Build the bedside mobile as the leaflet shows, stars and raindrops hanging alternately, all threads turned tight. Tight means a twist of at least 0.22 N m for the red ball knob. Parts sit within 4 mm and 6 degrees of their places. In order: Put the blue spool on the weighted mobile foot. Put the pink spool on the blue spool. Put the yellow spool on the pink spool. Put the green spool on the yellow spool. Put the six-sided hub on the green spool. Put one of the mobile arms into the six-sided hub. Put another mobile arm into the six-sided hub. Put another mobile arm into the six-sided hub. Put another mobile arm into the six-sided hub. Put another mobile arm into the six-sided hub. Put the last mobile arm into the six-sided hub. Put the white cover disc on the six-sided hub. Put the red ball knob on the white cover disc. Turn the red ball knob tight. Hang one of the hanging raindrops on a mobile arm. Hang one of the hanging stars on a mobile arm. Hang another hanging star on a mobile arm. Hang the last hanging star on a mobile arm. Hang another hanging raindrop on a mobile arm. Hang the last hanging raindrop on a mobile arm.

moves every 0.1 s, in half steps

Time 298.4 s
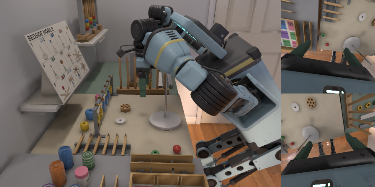C525 R518581556500600500512500599110e556554616 L500582443500600500512500599110e547563393

hold
R500496500e496502499 L500496500
R500486500e484510497 L501486498e503486500
R503474500e478510494 L503472500e504474501
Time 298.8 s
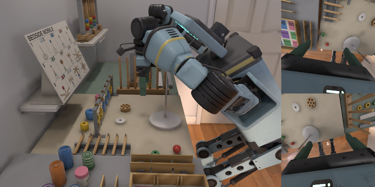C525 R518579556500600500511500599110e554555616 L501580443500600500512500599110e548562393

R503462500e482498493 L502462501e505464504
R502452501e492478491 L502452501e503458505
R500450500e501462493 L500450500e503456505
R500454500e507456495 L500454500500500503500e505456504
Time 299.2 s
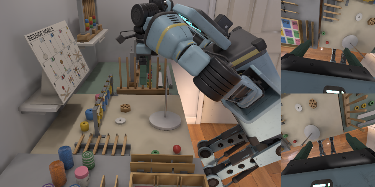C525 R518568556500600500512500599110e552551614 L501569443499600500512500599110e548553395

R500460500502500501500e507458495 L500460500e506460502
R500464500e505464497 L500464500500500500500e503462503
R498462499e505462497 L498462499e503462503
R498460499e507460498 L498460499e503460503
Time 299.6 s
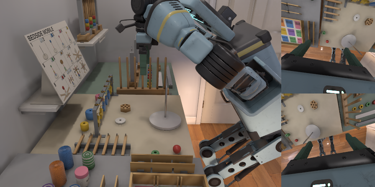C525 R518559556499600501512500599110e554542613 L501560443499600500512500599110e549544395

R500460500e507460498 L500460500e505458504
R500460500e507460498 L502460501e505460504
R500462500e505462497 L500460500e503462503
R500460500e504462498 L498460499e503460503
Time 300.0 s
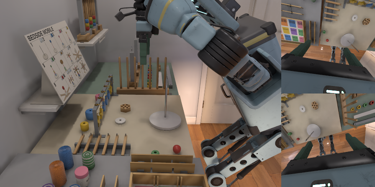C525 R518551556500600501512499599110e555533612 L501551443499600500512500599110e550535396

R500458500e507460498 L500460500e503458503
R500460500e507460498 L499460502e503458503
R500466500e506462500 L499464502e503460503
R497474500e506466502 L499474502e504464498
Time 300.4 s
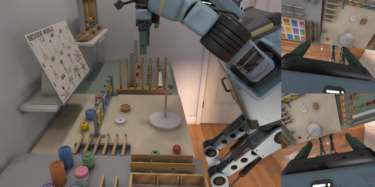C525 R518543556499600501512499599110e556524612 L501544443499600500512500599110e551526397

R497486500498500499500e503480503 L497488500e501478498
R497498500 L498500499500500497500
hold
hold
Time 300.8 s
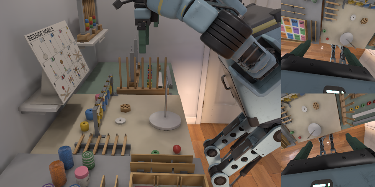C525 R518542556500600500512500599110e556522612 L500543443500600500512500599110e551524397

hold
hold
R506510511500514500500e514494515 L498498496506490502474
R512524523500528500500e529490533 L498498490513480503500
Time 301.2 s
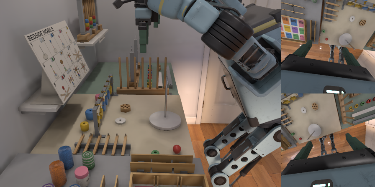C525 R519544557500600500519500598110e557521614 L500543443499600503507497600093e551524396

R520540541500546500500e546486551 L500498484520470504500
R526550552500562500500e550496559 L502498483524464505500
R530560560500570500500e549516566 L500498484522470506500
R530564563500574500500e549526566 L498498490515480505500
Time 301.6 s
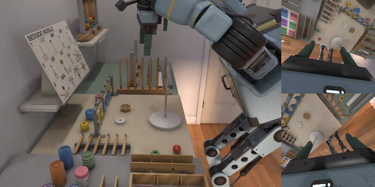C525 R524556569500600500561500579110e567521626 L500542439493598518485481597084e556528389

R530566566500576500500e550532564 L498500496509488502500
R532568567500576500500e550540562
R532566567500578500500e550548559
R530564566500576500500e553542551
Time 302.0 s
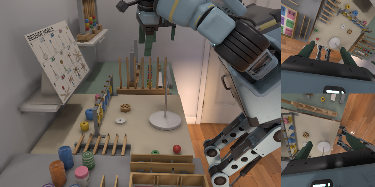C525 R531570584500600500595500532110e578530640 L500542439492598520482478596084e557529388

R529562562500570500500
R526554552500564500500
R520540538500548500500
R512526526500532500500
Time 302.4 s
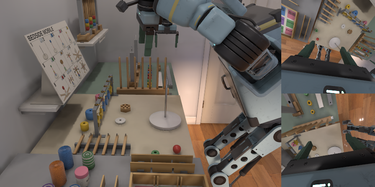C525 R537581594500600500599500490110e589538648 L500542439492598520482479596084e557529388

R505512512500516500500
R502504504
hold
hold
hold
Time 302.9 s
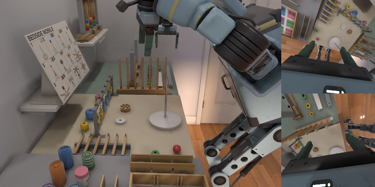C525 R537582595500600500599500485110e591539649 L500542439492598520482479596084e557529388

B499502494
B498507483
B497512471
B496517461
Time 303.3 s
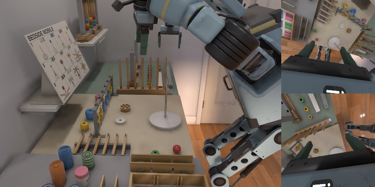C525 R543582597500600500598500479110e598539648 L496542444493598521488479597084e552529388

B495521451
B495525442
B494528435
L498500499 B494530429
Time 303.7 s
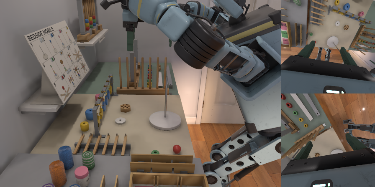C525 R561582600500600500592500462110e623539640 L487542457497598522506479598084e533529392

B494532425
B494532423
B493532424
B493532426
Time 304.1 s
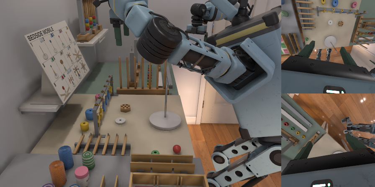C525 R585582598500600500581500441110e654539624 L479542477502598522529479593084e509529403

B494530429
B495528434
B495525441
B495521449
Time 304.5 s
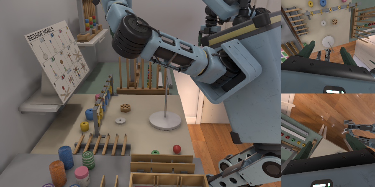C525 R603582593500600500568500427110e677539603 L476542494506598521546479586084e490529417

B496517459
B497513470
B498508481
hold
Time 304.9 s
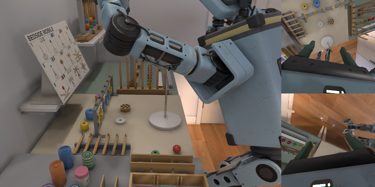C525 R611582589500600500562500421110e687539592 L476542502508598520553479582084e483529425

hold
hold
hold
hold
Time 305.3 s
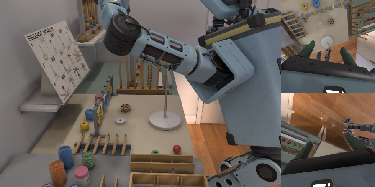C525 R611582590500600500562500421110e687539592 L476542502508598520553479582084e483529425

L489518501504494498500
L478538504508488497500
L464560505511482496500
L452574506514478496500
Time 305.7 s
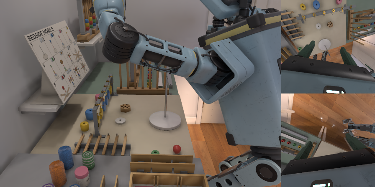C525 R611582590500600500562500421110e687539592 L470552503508596528544472585084e481534422

L448582508517476496500
L447582509520474496500
L447582509518476497500e502538462
L447582507517476499500
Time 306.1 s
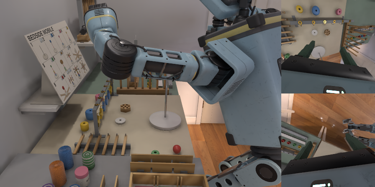C525 R611582590500600500562500421110e687539592 L458570505504591541527459587084e481544414

L447580507518474500500
L445582508518474500500
L445582508517476502500
L445582508519476503500
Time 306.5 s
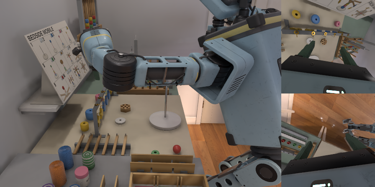C525 R611582590500600500562500421110e687539592 L446589507494585553510448585084e481552408

L447582507519476503500
L446582504516478503500
L448582505515480505500
L454578505512484505500e496516507
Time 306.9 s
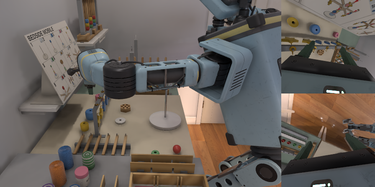C525 R611582590500600500562500421110e687539592 L435607508483577561499438578084e481558406

L468560504509490502500e495510512
L479540503504494501500e495506512
L490522502
hold
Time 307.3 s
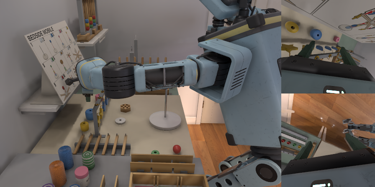C525 R611582590500600500562500421110e687539592 L431615509481576563496436576084e480559409

hold
hold
L493522502507500504500
L485544505516502503500
L481558507520502501500
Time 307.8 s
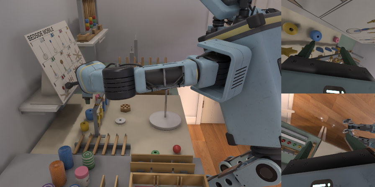C525 R611582590500600500562500421110e687539592 L429619509480572567497431573084e480561409

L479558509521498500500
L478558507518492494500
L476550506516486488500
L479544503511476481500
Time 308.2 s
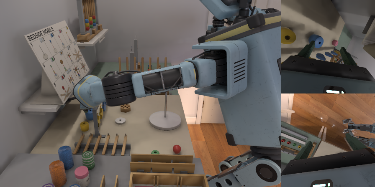C525 R611582590500600500562500421110e687539592 L424632511479562575490422562084e480569412

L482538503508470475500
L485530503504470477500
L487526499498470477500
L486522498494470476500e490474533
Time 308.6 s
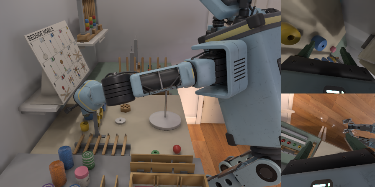C525 R611582590500600500562500421110e687539592 L421638511474564573467423555084e479570417

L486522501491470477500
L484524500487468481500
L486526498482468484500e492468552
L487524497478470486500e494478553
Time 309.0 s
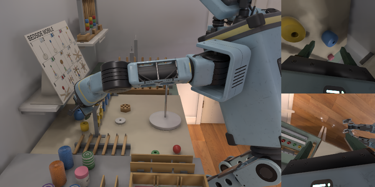C525 R611582590500600500562500421110e687539592 L418644511469575558441437549084e476563427

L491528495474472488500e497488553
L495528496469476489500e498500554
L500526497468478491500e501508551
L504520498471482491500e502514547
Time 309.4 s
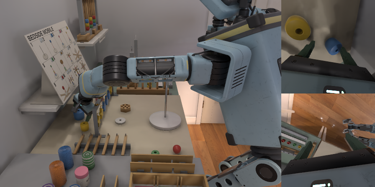C525 R611582590500600500562500421110e687539592 L417650510467588534427453549084e476562439

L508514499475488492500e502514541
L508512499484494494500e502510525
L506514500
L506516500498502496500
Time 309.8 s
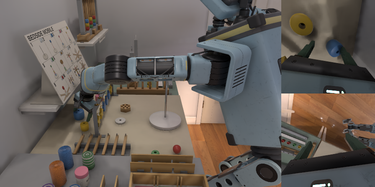C525 R611582590500600500562500421110e687539592 L417650510467592522422460549085e476563444

hold
L504514498
L499512502499500502500
L493508505499500507500
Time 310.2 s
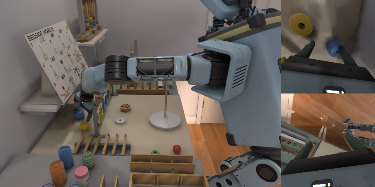C525 R611582590500600500562500421110e687539592 L417650510465591523423458548084e476563443

L490504505498500509500e502508501
L490500505499498507500e501510498
L495498503502498504500
hold
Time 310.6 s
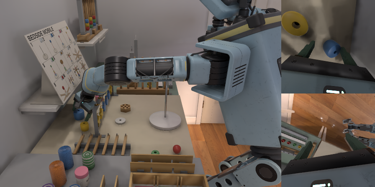C525 R611582590500600500562500421110e687539592 L415650512459589522425454547084e476564444

L500500500500502500500
L500500500
hold
L499500502499500502500
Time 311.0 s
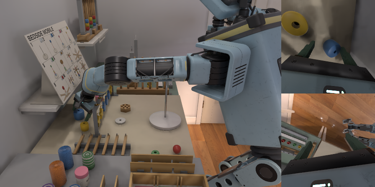C525 R611582590500600500562500421110e687539592 L415650512459588523426454548084e476564443

L490498505493502505500
L484498510485506508500e505514525
L481500513481508510500
L482502511477510509500
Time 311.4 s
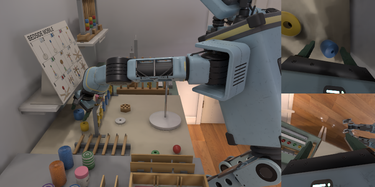C525 R611582590500600500562500421110e687539592 L412650513455588516430455555084e477567449

L486502509475510507500
L491504508474510506500
L495506506475510505500
L496506505476512503500
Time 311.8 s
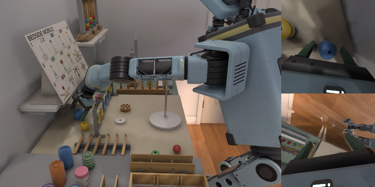C525 R611582590500600500562500421110e687539592 L410651515452588502437464568084e479569459

L497508503476514500500
L500508503477516499500
L502508504480518499500
L503508505481520497500
